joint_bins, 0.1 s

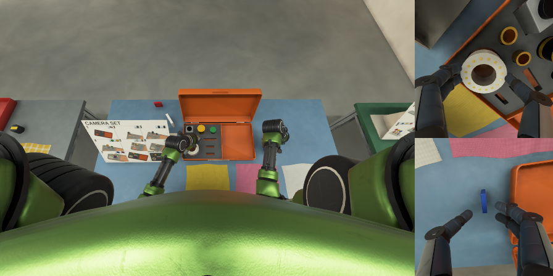R joints 13 -11 104 -39 -85 -101, 380 -361 98, 0 0 -100, 3 100 0, 40, tips 0 -29 145, 12 28 147, -12 28 147. L joints -19 -19 106 21 -51 145, 370 90 66, 2 1 -100, 70 -72 0, 72, tips 0 45 145, 12 -44 146, -12 -44 146. Torso joints 823. Base. Head 0 69. Camera 88 0 953, 36 0 -93, 0 -100 0

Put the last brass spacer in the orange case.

128 128 128 128 128 128 80 128 128 128 128 128 128 128 128 128 128 128 127 128 129 127 115 128 128 128 128 128 128 128 128 128 128 128 128 128 128 128
